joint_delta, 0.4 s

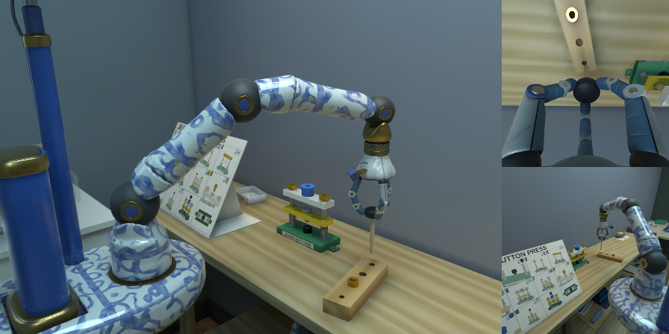R joints 33 42 6 61 -5 76 -90, 562 -285 187, 0 -1 -100, 46 89 -1, 34, tips 0 -23 146, 23 14 146, -22 13 146. Torso joints 577. Base. Camera -277 -906 612, 57 77 -29, 80 -60 -3

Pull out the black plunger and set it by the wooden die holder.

R503507500516499477498485t500516493i481488490m517490491 B500500500
